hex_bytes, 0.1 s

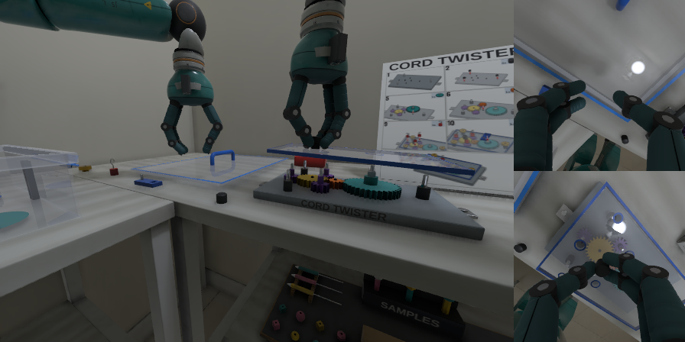R 94 11 305, 0 100 1, 94 0 34, 6, tips 0 -11 144, 12 12 146, -12 11 146. L -135 31 399, 0 100 -1, 99 0 10, 33, tips 0 26 145, 12 -25 147, -12 -24 146. Base. Head 28 12. Camera 102, 0 21 98, 100 0 0

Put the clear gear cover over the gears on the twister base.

7FD7E583C7E47B8827FFF800800800800800800800800800800800800800800800BCF800800800800800800800800800800800800800800
